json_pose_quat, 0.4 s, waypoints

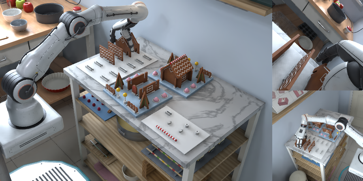R 766 152 69, 11 1 -99, -10 100 0, 132, tips 21 -9 176, 34 143 178, 9 146 178, -14 57 94, -31 56 85. Base. Camera -324 -1167 1031, 54 59 -61, 74 -67 1
{"arm": {"position": [0.766, 0.152, 0.069], "rotation": [0.055, -0.048, 0.997, 0.003], "gripper": 0.132, "thumb": [0.021, -0.009, 0.176], "index": [0.034, 0.143, 0.178], "middle": [0.009, 0.146, 0.178], "ring": [-0.014, 0.057, 0.094], "little": [-0.031, 0.056, 0.085]}, "base": [0.000, 0.000, 0.000]}

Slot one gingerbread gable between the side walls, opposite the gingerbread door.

{"arm": {"gripper": 0.120, "thumb": [0.021, 0.001, 0.179], "index": [0.034, 0.139, 0.179], "middle": [0.009, 0.141, 0.179], "ring": [-0.014, 0.057, 0.090], "little": [-0.030, 0.057, 0.081]}}
